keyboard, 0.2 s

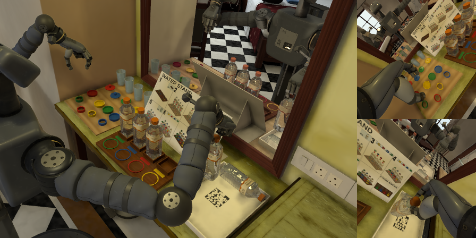R 189 721 817, 0 100 0, 72 0 69, 12, tips 15 28 124, 15 65 125, 7 45 63, -10 43 56, -22 42 51. L -394 688 1211, 0 100 0, -94 0 -33, 53, tips 15 -13 124, 24 -80 125, 6 -81 125, -10 -40 66, -22 -39 60. Base. Camera 966, 5 62 79, 100 -7 0

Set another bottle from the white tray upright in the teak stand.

R> a34 w3 q1 x12 L> x1
